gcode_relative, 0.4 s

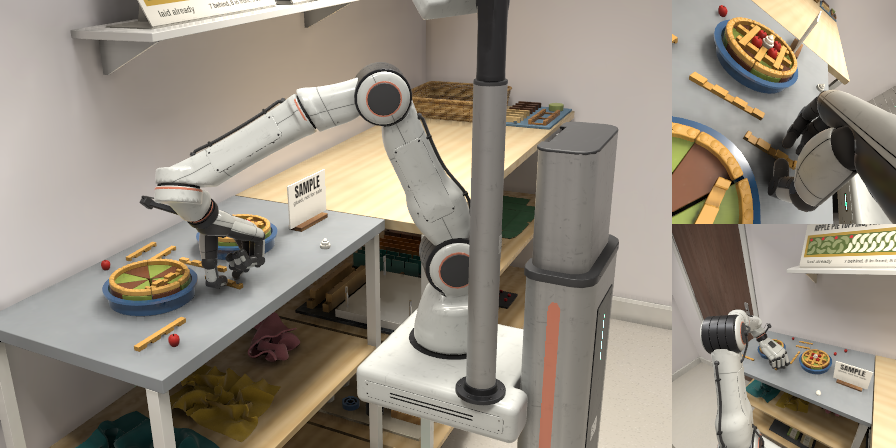R 504 140 866, -1 0 -100, -9 -100 0, 8, tips 25 46 155, 25 89 157, 9 61 105, -14 57 94, -30 55 84. Base. Camera -468 1327 1564, 48 -80 -35, -86 -50 -4

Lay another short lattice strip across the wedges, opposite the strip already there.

G91 G1 X1.0 Y-0.3 Z-7.8 A0.1 B0.1 C0.3 S8.1
